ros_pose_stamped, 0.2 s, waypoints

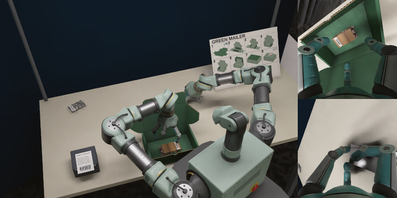R 629 -367 16, 62 -4 -79, -78 5 -62, 9, tips 0 0 147, 16 9 108, -16 9 108. L 399 -23 129, 0 0 -100, 38 92 0, 97, tips 0 56 147, 49 -28 146, -49 -28 146. Base. Camera -395 655 1409, 57 -42 -70, -62 -78 -4
right_pose: {position: {x: 0.6295, y: -0.3668, z: 0.0159}, orientation: {x: -0.645, y: 0.691, z: -0.238, w: 0.223}}
right_gripper: {position: 0.0091}
right_thumb: {thumb_x: 0.0000, thumb_y: 0.0001, thumb_z: 0.1467}
right_index: {index_x: 0.0164, index_y: 0.0094, index_z: 0.1080}
right_middle: {middle_x: -0.0162, middle_y: 0.0092, middle_z: 0.1079}
left_pose: {position: {x: 0.3990, y: -0.0229, z: 0.1294}, orientation: {x: 0.196, y: 0.981, z: 0.000, w: 0.001}}
left_gripper: {position: 0.0966}
left_thumb: {thumb_x: 0.0000, thumb_y: 0.0561, thumb_z: 0.1467}
left_index: {index_x: 0.0488, index_y: -0.0285, index_z: 0.1464}
left_middle: {middle_x: -0.0488, middle_y: -0.0281, middle_z: 0.1465}
base: {forward: 0.0000, left: 0.0000, turn_left: 0.000}

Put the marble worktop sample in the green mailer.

right_pose: {position: {x: 0.6288, y: -0.3663, z: 0.0331}, orientation: {x: -0.645, y: 0.691, z: -0.237, w: 0.222}}
right_gripper: {position: 0.0093}
right_thumb: {thumb_x: 0.0000, thumb_y: -0.0001, thumb_z: 0.1463}
right_index: {index_x: 0.0164, index_y: 0.0095, index_z: 0.1080}
right_middle: {middle_x: -0.0162, middle_y: 0.0093, middle_z: 0.1079}
left_pose: {position: {x: 0.3990, y: -0.0229, z: 0.1293}, orientation: {x: 0.196, y: 0.981, z: 0.000, w: 0.001}}
left_gripper: {position: 0.0967}
left_thumb: {thumb_x: 0.0000, thumb_y: 0.0558, thumb_z: 0.1468}
left_index: {index_x: 0.0488, index_y: -0.0286, index_z: 0.1463}
left_middle: {middle_x: -0.0490, middle_y: -0.0281, middle_z: 0.1470}
base: {forward: 0.0000, left: -0.0001, turn_left: 0.000}
